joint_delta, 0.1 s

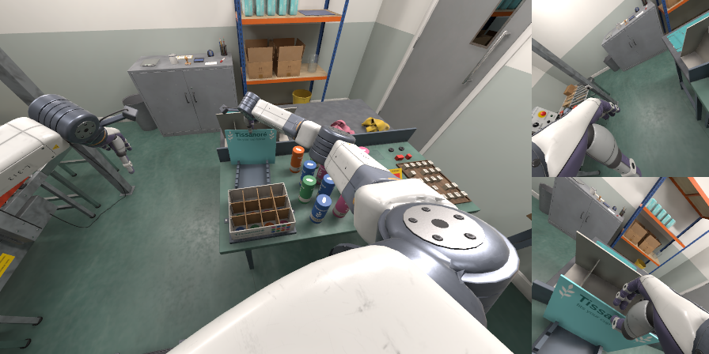R joints 66 33 -60 57 29 -64 56, 771 -367 242, 11 -6 -99, 85 -50 12, 16, tips 15 31 124, 24 62 125, 6 63 125, -10 40 66, -21 39 59. L joints 87 28 -83 81 -124 74 -124, 692 108 350, 0 0 -100, -100 0 0, 96, tips 15 12 123, 21 -106 124, 4 -106 125, -13 -107 122, -28 -104 102. Torso joints 828. Base. Camera 115 -41 736, 55 -35 -76, -53 -85 0

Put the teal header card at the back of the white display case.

R489493497482496521504501t500500500i499501500m500500500r500500500l500500500 L500501500501500500501500 B500500500
